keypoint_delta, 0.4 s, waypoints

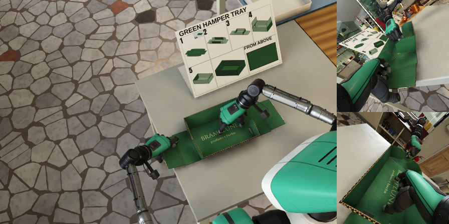R 87 1310 778, -1 100 1, -93 0 -36, 53, tips 15 1 125, 15 94 126, 6 44 72, -10 41 65, -21 39 59. L -157 1320 698, 22 95 23, -69 31 -65, 25, tips 16 -19 107, 17 -75 107, 6 -43 74, -10 -40 66, -22 -39 60. Base. Camera 1327, -10 83 55, 99 12 0

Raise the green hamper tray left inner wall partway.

R500512500509499502500502500t500498500i500500500m500500500r500500500l500500500 L525454519479501478474515475t500500500i500500501m500500499r500500500l500500500
